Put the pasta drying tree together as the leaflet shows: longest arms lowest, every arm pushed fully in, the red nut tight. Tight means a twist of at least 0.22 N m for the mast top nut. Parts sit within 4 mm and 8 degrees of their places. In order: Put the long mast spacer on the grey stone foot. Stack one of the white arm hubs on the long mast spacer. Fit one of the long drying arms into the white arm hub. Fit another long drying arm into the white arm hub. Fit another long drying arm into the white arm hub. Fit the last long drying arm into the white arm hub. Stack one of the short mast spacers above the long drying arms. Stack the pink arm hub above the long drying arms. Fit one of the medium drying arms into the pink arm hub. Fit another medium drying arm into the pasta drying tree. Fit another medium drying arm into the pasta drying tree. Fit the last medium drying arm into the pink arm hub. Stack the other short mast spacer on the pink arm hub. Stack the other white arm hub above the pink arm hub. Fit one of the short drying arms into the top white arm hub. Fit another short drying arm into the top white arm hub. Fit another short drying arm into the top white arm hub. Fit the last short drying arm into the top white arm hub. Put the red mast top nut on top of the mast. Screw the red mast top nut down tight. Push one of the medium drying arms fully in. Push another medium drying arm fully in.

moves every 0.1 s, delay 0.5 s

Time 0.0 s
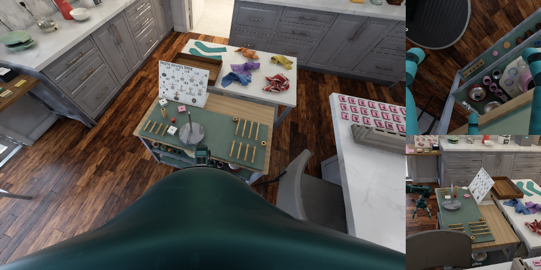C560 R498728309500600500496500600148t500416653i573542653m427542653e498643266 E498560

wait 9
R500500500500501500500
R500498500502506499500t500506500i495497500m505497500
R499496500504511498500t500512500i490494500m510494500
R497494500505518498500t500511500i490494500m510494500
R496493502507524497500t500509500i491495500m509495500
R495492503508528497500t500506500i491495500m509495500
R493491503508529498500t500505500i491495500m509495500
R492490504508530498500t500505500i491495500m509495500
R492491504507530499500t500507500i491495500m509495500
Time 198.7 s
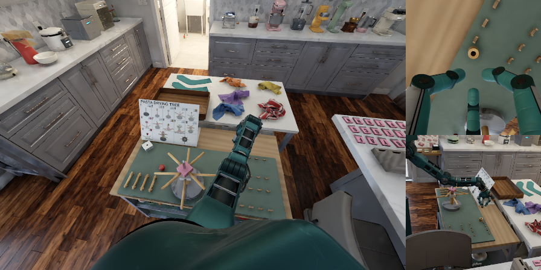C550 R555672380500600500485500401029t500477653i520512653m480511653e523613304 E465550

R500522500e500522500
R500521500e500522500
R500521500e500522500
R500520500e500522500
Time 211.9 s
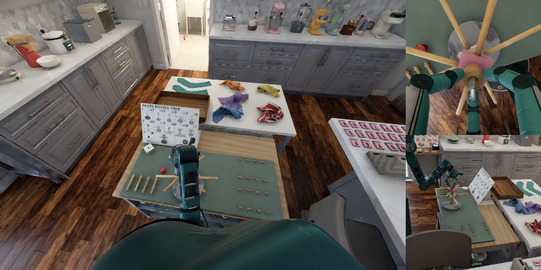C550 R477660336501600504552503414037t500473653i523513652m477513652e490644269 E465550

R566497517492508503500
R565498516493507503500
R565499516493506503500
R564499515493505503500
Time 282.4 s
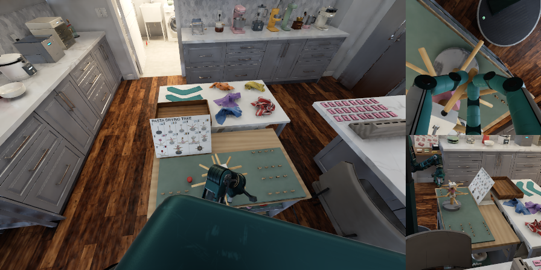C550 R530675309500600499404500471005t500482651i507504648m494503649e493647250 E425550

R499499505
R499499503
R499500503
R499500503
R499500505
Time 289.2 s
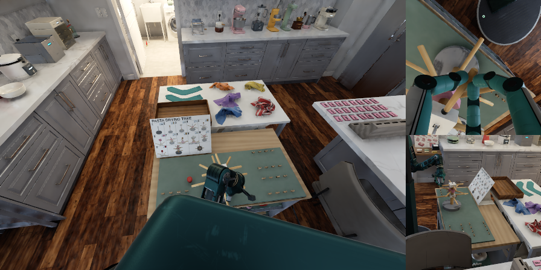C550 R529675311500600499404500472005t500482651i507504648m494503649e493647251 E425550

R499500504
R499500504500500500500
R499500504
R499500505
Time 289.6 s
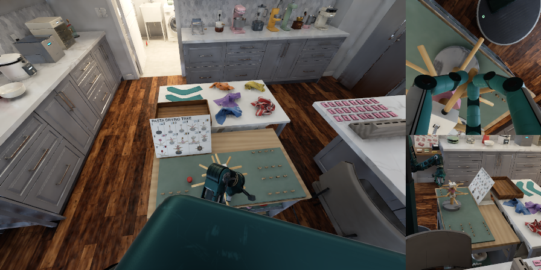C550 R529675311500600498404499473005t500482651i507504648m494503649e493647252 E425550

R499500505
R500500505500498500500
R501500505501497500500
R502500505502496500500
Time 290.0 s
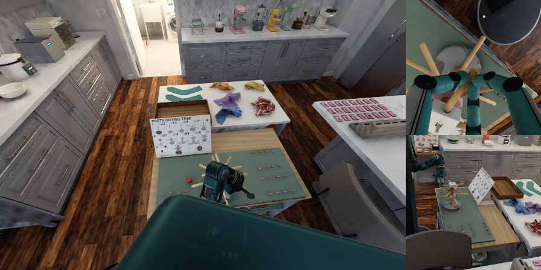C550 R529675313500600498404500473005t500482651i507504648m494503649e493646253 E425550

R502501505502497501500
R501502505502498501500
R500502505502499500500
R499501503502500500500
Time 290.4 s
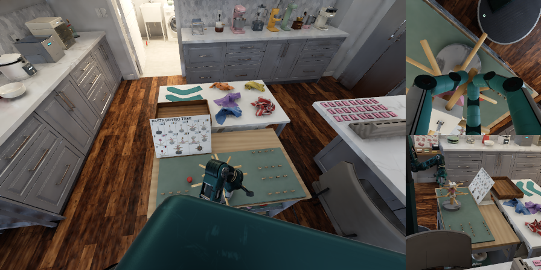C550 R529675314500600498404500472005t500482651i507504648m494503649e493646254 E425550

R500500500500500500500
hold
hold
hold
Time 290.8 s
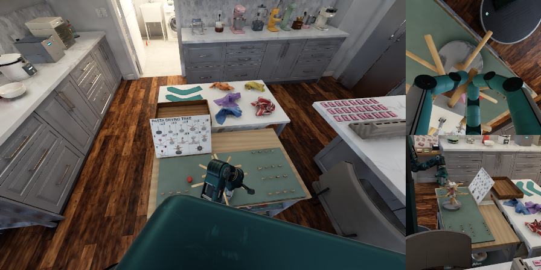C550 R529676317499600501405500468005t500482651i507504648m494503649e494646254 E425550

hold
hold
hold
Rt500512495i493496495m508495494
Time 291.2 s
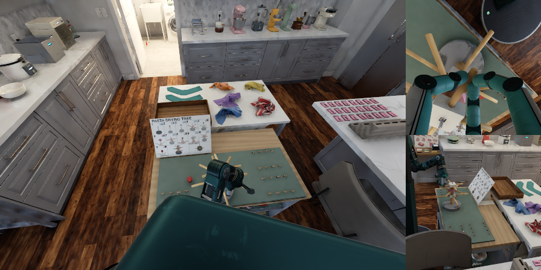C550 R529676317499600501405500468005t500482651i507504648m494503649e494646254 E425550

R499500501t500504499i502501501m498501500
Rt500497501i511506504m488507503
Rt500495501i512507504m486508503
Ri512507503m487508503
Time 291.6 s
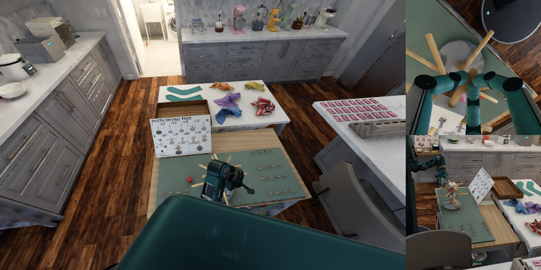C550 R529676317499600501405500468005t500482651i507504648m494503649e494646254 E425550

R500500500i506503502m494503502
Ri502501501
hold
hold
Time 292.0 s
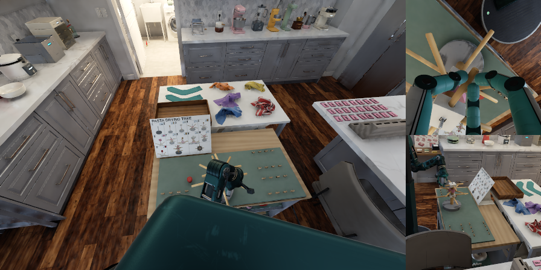C550 R529676317500600501405500468019t500480652i515508651m486508651e494646254 E425550

R501500499
R502499499
R502498498
R501490497
R500481497
R497470501501497498500
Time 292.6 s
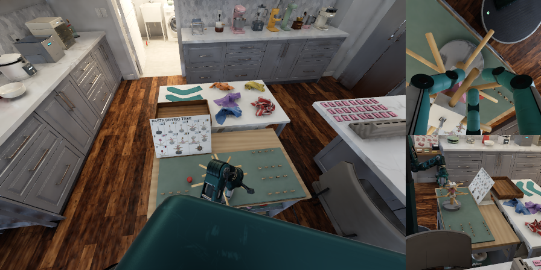C550 R529676317499600501405500468030t500477652i520512653m480512653e494646254 E425550

R491464507501494496500
R478471521502490496500
R465483535502486496500
R456496544501485497500
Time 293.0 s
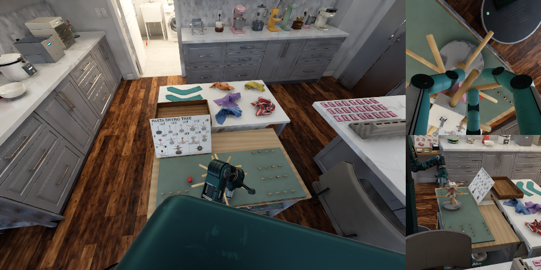C550 R530673316499600501405500468030t500477652i520512653m480512653e494646255 E425550

R454504546501487498500
R454511544502489499500
R454516542502491499500
R455524538502493500500
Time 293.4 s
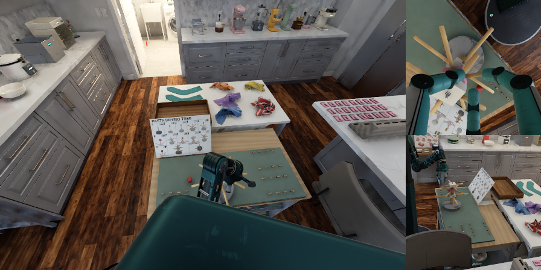C550 R524661322504600504409505458030t500477652i520512653m480512653e492644262 E425550

R456531534502495501500
R459537529502497501500
R462538525503498502500
R469535519503498502500
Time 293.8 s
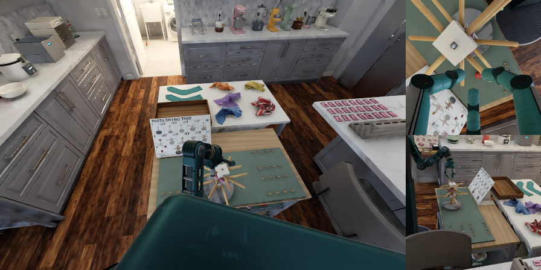C550 R505663340507600506419509443030t500477652i520512653m480512653e486641271 E425550

R476529514503499502500
R483522510503499502500
R487516507
R492510503
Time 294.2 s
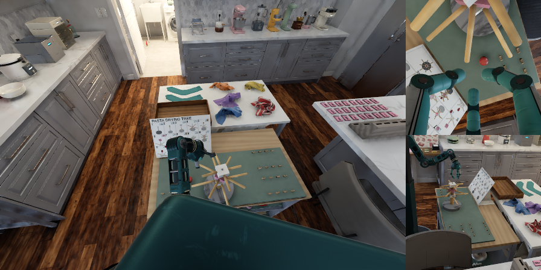C550 R487676354506599508423510437030t500477652i520512653m480512653e480638276 E425550

hold
hold
R500500500500500501500
hold
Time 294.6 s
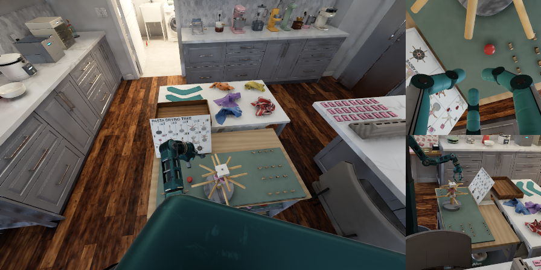C550 R478687359504599511424510436030t500477652i520512653m480512653e477636278 E425550

hold
hold
R500504500e500504500
R500512500e500512500
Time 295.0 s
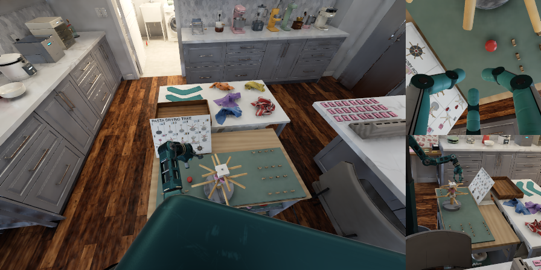C550 R476689360503599512424510436030t500477652i520512653m480512653e476636278 E425550

R501519500e500520500
R500522500e500523500
R500519500e500521500
R500512500e500513500
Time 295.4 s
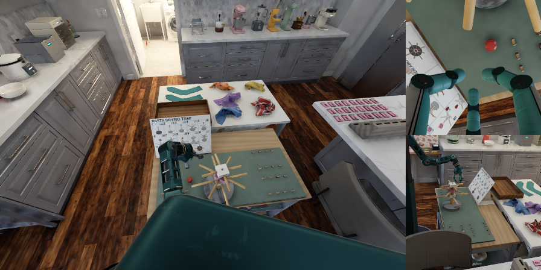C550 R476689360503599512424510436030t500477652i520512653m480512653e476636278 E425550

hold
hold
hold
hold
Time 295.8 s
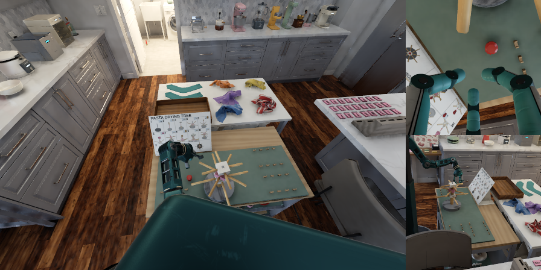C550 R476689360503599512424510436030t500477652i520512653m480512653e477636278 E425550

R496508497500504498500t500498500i502501499m498501499
R492517495499507496500t500492500i507504499m493504499
R488527491498511494500t500488500i511506500m489506500
R487533489499512493500t500490500
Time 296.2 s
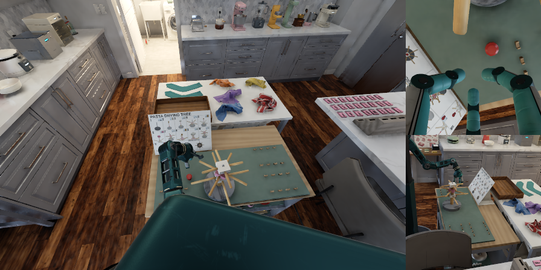C550 R476689360503599512424510436030t500477652i520512653m480512653e477636278 E425550

R492535486499510495500
R499532486498506499500
R508525488495499505500
R515515492493493509500
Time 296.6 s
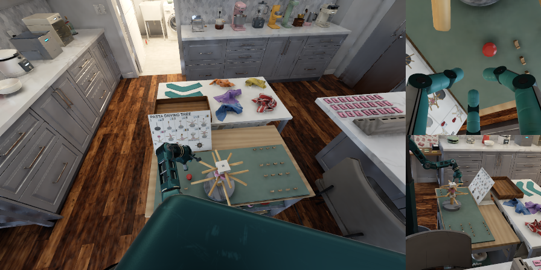C550 R474695358508599510419512443042t500470652i525515652m475515652e473635280 E425550

R515507495494491510500
R511503497497492507500
R505501499499495504500
hold
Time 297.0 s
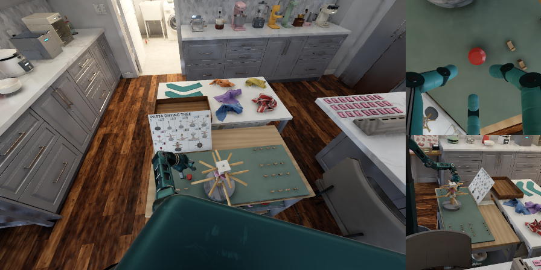C550 R473708353511599505414512450054t500465652i531518653m469518653e472633281 E425550

hold
hold
R501508499
R502517499
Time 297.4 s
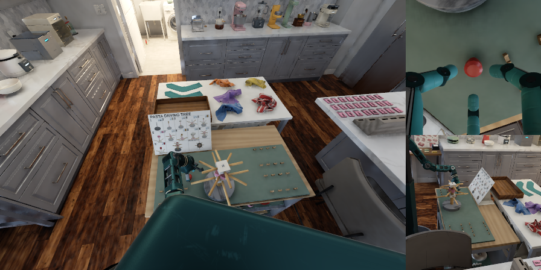C550 R477710351500600500420500441054t500465652i531518653m469518653e477636278 E425550

R501522499
R500521501501500500500
R500517500
R500512500
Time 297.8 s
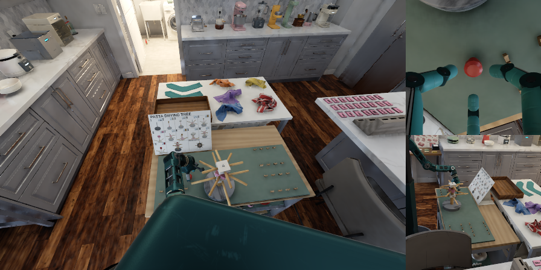C550 R477711351500600500420500440054t500465652i531518653m469518653e477636278 E425550

hold
R500502500
hold
hold
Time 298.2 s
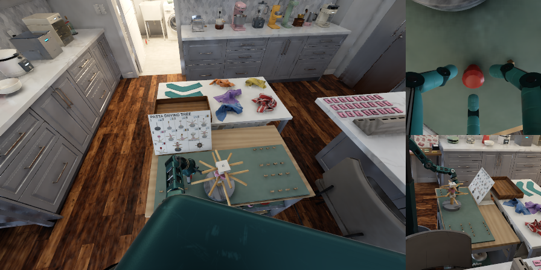C550 R478720351500600500420500440054t500465652i531518653m469518653e476633282 E425550

Rt500503500i497498500m503498500
Rt500505500i495497500m505497500
hold
Rt500505500i495497500m505497500
Rt500505500i495497500m505497500
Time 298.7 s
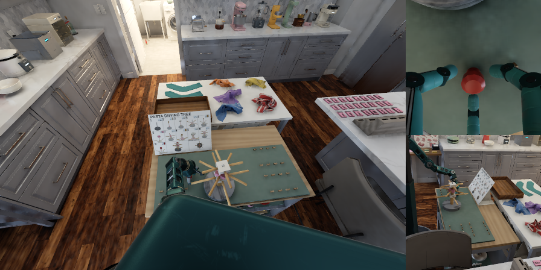C550 R478721351500600501420501440054t500465652i531518653m469518653e476633283 E425550

Rt500505500i495497500m505497500
Rt500505500i495497500m505497500
Rt500505500i495497500m505497500
Rt500502500i499499499m501500499
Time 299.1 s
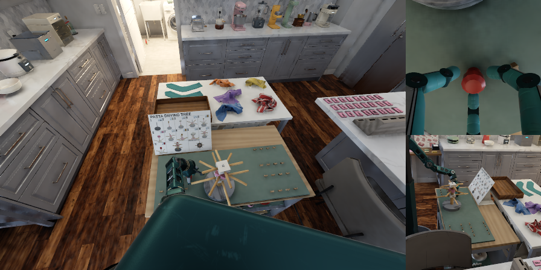C550 R478721351500600501420501440043t500470652i526515653m474515653e476633283 E425550

Rt500503498i495497497m505497497
Rt500506497i491495495m510494495
Rt500507497i489494495m511494495
R500499500
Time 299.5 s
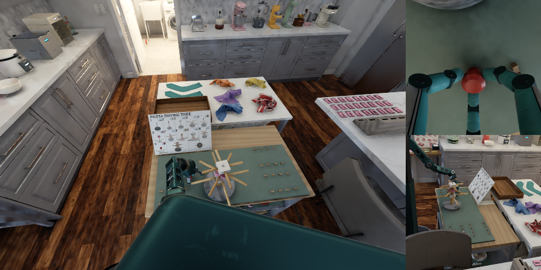C550 R478721351500600501420501440033t500475653i521512653m478513653e476633283 E425550

R500493500
R499486500500501500500m510494496
R497481500501504498500
R494479502502508494500
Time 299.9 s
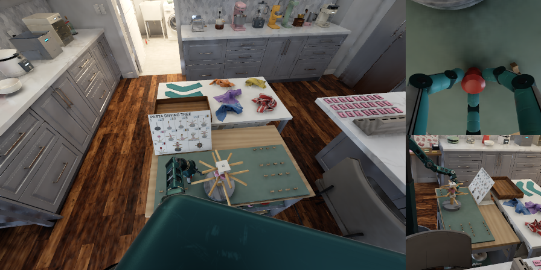C550 R478721351500600501420500440032t500476652i521512652m479512652e476633283 E425550

R490473507503508491500
R487466511502504490500
R491463510498495495500
R497464509495487502500
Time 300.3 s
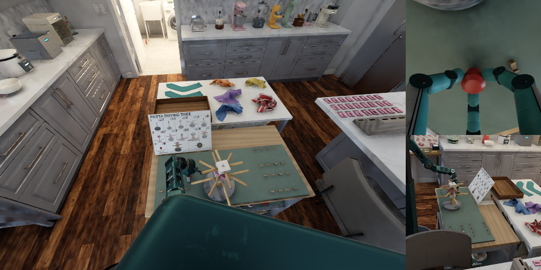C550 R477716351501600501418502442031t500476652i520512652m479512652e476634280 E425550

R503466506494481506500
R504467505496479506500
R504469504499479505500
R503473503501481504500
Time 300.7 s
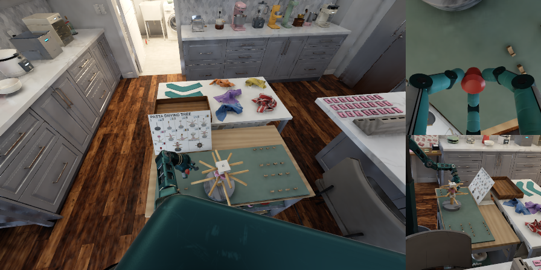C550 R473703354512599503417512446031t500476652i520512652m479512652e472632282 E425550

R502479502501485503500
R502485501501490502500
R501492501501494501500
hold
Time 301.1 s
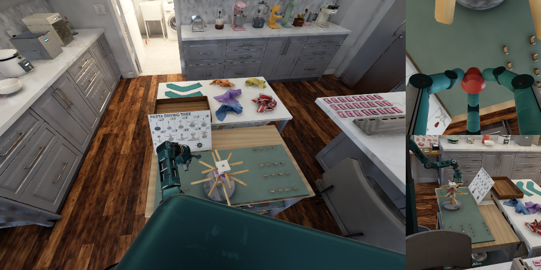C550 R474690357504600500435503424031t500476652i520512652m479512652e476635280 E425550

R500500500
hold
hold
R500495500e500495501
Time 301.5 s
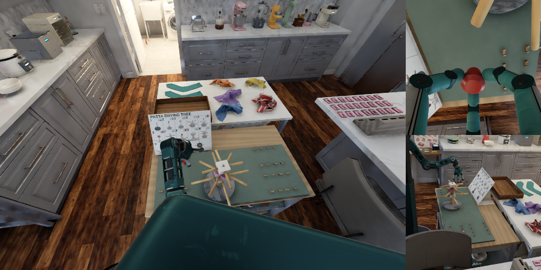C550 R475683358501600502448502415031t500476652i520512652m479512652e478636278 E425550

R500487500e500487501
R500478500e500480501
R500474499e500477501
R500473499e500476501
R500474500e500476501
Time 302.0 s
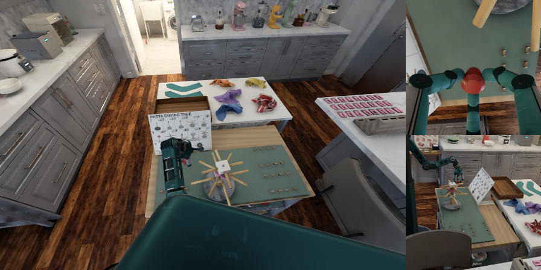C550 R475683357501600502448502415031t500476652i520512652m479512652e478636277 E425550

R500478500e500477501
R500486500e500479500
hold
R500499500
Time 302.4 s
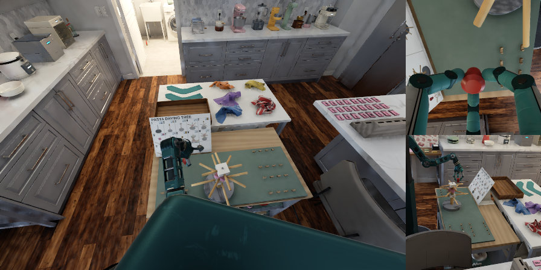C550 R475682357501600502448502415031t500476652i520512652m479512652e478636278 E425550

hold
hold
hold
R509494497499501500500
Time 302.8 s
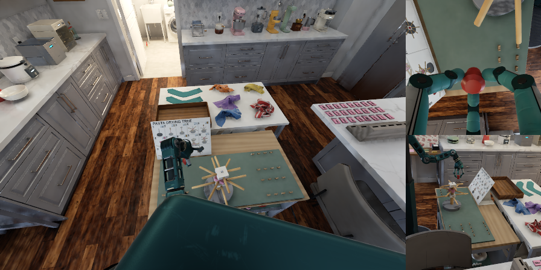C550 R475683358501600502448502415031t500476652i520512652m479512652e478636277 E425550

R519487493
R530480489499502501500t500508497i491495497
R537475487
R544471485500502501500
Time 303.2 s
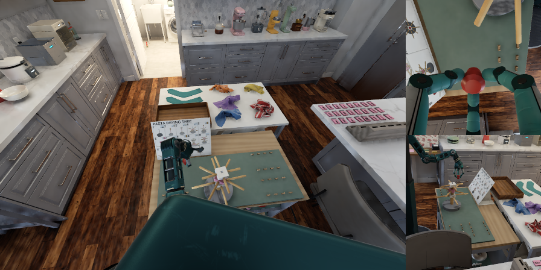C550 R475683358501600502448502415031t500476652i520512652m479512652e478636277 E425550

R547470483
R550471482500501500500
R550474481500501500500
R548481481501501500500
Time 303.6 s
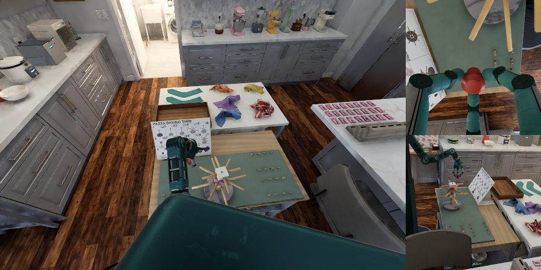C550 R486676354500600501446501416031t500476652i521512652m479512652e483638276 E425550

R545489482
R537501485499501499500
R528510489
R517515493498499500500
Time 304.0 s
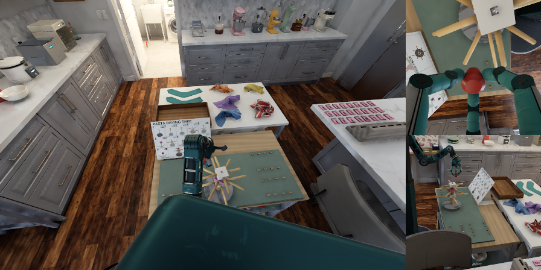C550 R506664347499600502445501417031t500476652i521512653m479512652e491639274 E425550

R510514495498499500500
R504509498
R501503499500500499500
R500500500
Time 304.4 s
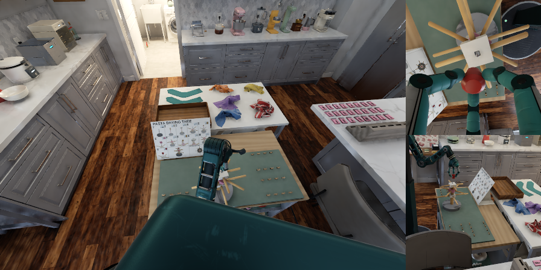C550 R521663340500600502444502417031t500476652i521512653m479512652e497640270 E425550

hold
hold
R500502500
R500504500
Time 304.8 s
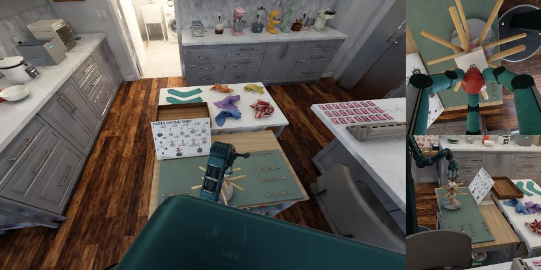C550 R524667339500600500444500417031t500476652i521512653m479512652e497641268 E425550

R500506500
R500505501
R500505500
R500505500
R500506500
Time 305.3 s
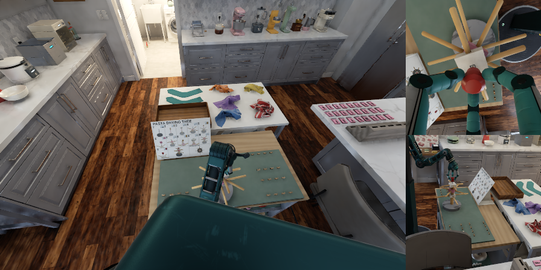C550 R524667339500600501445501417031t500476652i521512653m479512652e497641268 E425550

R500506500
R500506499
R500505500500499500500
R500503500
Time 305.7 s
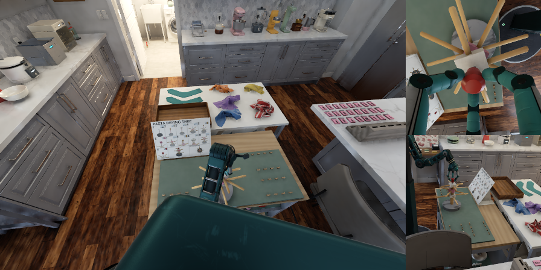C550 R524670339500600500445500417031t500476652i521512653m479512652e497641267 E425550

hold
hold
R500501500500508500500t500511495i485492493m515491493
R500500500499518501500t500513494i482490491m518490491
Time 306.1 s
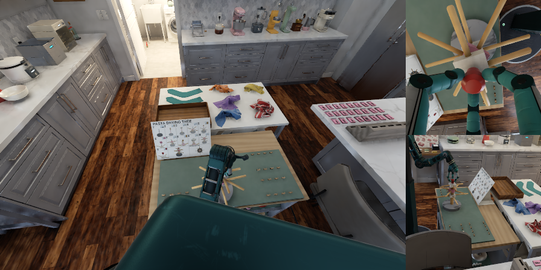C550 R524672339500600500445500417031t500476652i520512652m479512652e497642267 E425550

R500500500499534501500
R500500500499547500500
R500500500500554499500
R500500500500555499500
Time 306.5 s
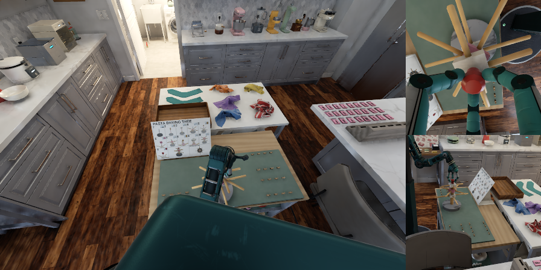C550 R524673339500600501445501417031t500476652i520512652m479512652e497642267 E425550

R500500501500555500500
R500500501500552500500
R500500501500534500500
hold
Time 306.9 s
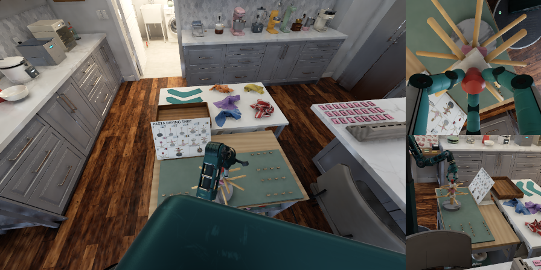C550 R524673339499600500410499456030t500477651i520511652m479512652e495639273 E425550

R500500501500502500500
hold
hold
hold
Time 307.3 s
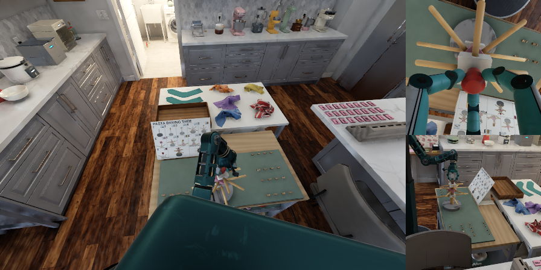C550 R524673339500600500404500529030t500477651i520512652m479512652e496634282 E425550

hold
R500500501500498500500t500507497i491495496m509495496
R500500501500496500500t500499500i499500500m501500500
R500500501500492500500i501500500m499500500
